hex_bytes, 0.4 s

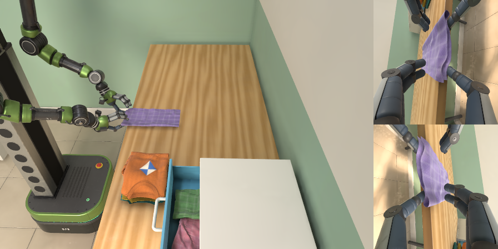R -330 966 1086, 84 28 46, 32 -95 -1, 31, tips 0 -24 144, 12 24 146, -12 25 146. L -334 968 1189, 81 28 -51, -32 95 1, 38, tips 0 28 145, 12 -28 146, -12 -28 146. Base. Camera 1765, -1 67 74, 100 1 0

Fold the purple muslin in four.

7FC825808800800800C598008208048007C67FB8007C67FB7DF7C583A800800800C2F8007D67FC800823806800844807800800800
